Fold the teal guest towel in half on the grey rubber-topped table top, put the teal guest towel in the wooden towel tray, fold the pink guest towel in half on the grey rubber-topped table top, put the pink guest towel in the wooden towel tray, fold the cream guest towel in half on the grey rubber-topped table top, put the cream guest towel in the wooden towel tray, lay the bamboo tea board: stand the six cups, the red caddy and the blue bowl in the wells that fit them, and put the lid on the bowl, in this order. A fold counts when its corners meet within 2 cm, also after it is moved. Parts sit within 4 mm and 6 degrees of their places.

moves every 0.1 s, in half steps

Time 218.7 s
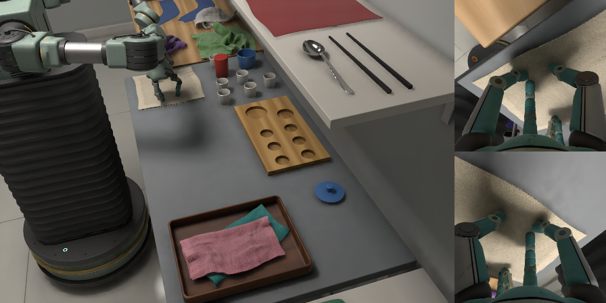C540 R425719593500600500404500474035t500448646i511506647m490506646e429640526 L415719632500600500596500526027t500541647i511494647m490494647e380643691

L497504500t500491499
hold
hold
hold
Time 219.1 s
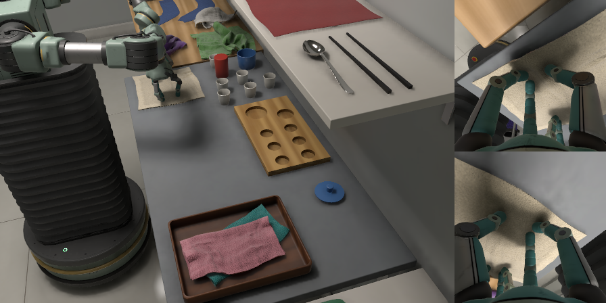C540 R425719593500600500404500474035t500448646i511506647m490506646e429640526 L415719632500600500596500526024t500536647i511494647m490494647e380643691

hold
hold
Rt500515500
Rt500506504
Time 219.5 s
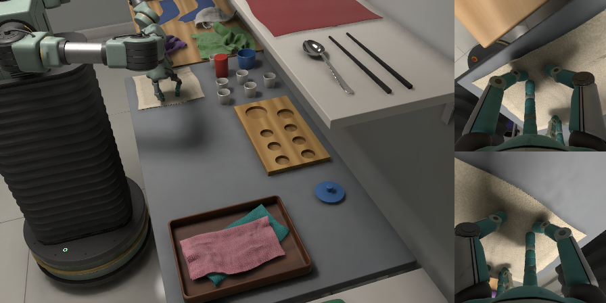C540 R425719593501600500404500474032t500453647i511506647m490506646e429640526 L415719632500600500596500526024t500536647i511494647m490494647e380643691

Rt500511502
Rt500512501
Rt500516500
R496506498500498503500
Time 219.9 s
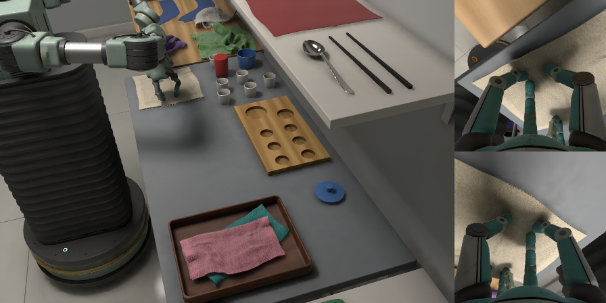C540 R426719593502600500404502474028t500459650i510507647m490507647e429639526 L415719632500600500596500526024t500536647i511494647m490494647e380643691

Rt500516499
R490506495t500517498
Rt500518497
Rt500518497
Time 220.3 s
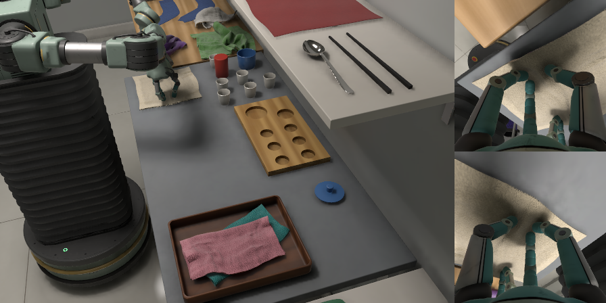C540 R426719593502600501404502473021t500469649i510506647m490506647e429639526 L415719632500600500596500526024t500536647i511494647m490494647e380643691

Rt500517497
Rt500516497
Rt500516496
Rt500516495
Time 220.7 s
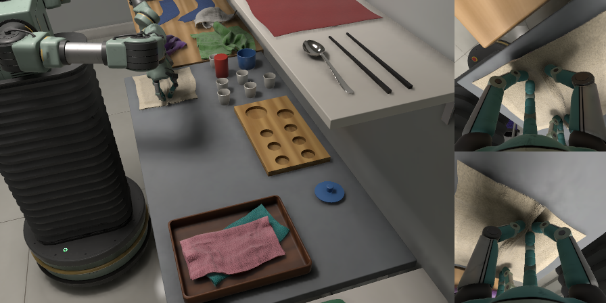C540 R426719593501600501404501473010t500483647i510505646m490505646e429639526 L415719632500600500596500526024t500536647i511494647m490494647e380643691

Rt500516495
Rt500515494 Lt500492502
Rt500515494 Lt500490501
Lt500489501
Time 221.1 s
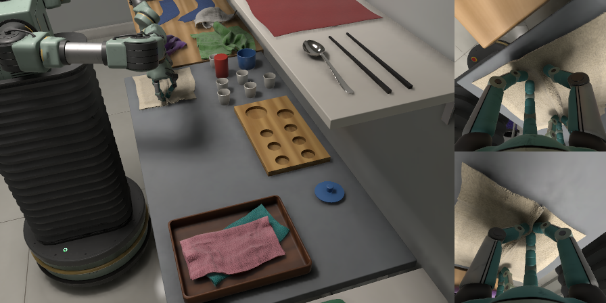C540 R426719593501600500404501473007t500490646i510507646m490507647e429640526 L415719632501600500596499526022t500533649i510493647m490493647e380643691

Lt500486499
Lt500485498
Lt500484497
Lt500483496
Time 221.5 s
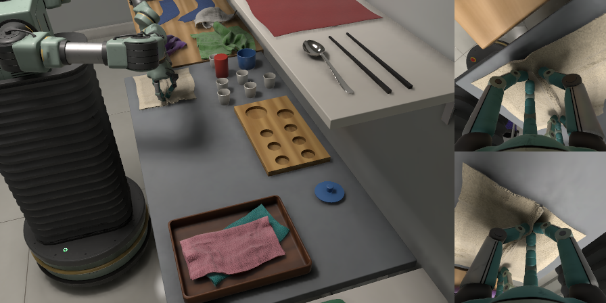C540 R426719593501600500404501473007t500491646i510508647m490508647e429640526 L415719632502600500596498526015t500523649i510494647m490494647e380643691

Lt500483495
Lt500484495
Lt500484494
Lt500484494
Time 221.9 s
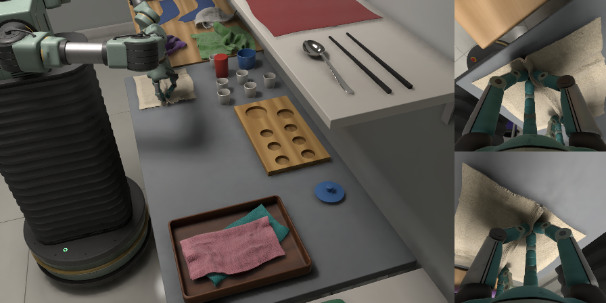C540 R426719593501600500404501473007t500491646i510508647m490508647e429640526 L415719632501600500596499526009t500514647i510494647m491493647e380643691

Lt500484493
Lt500485493
hold
hold
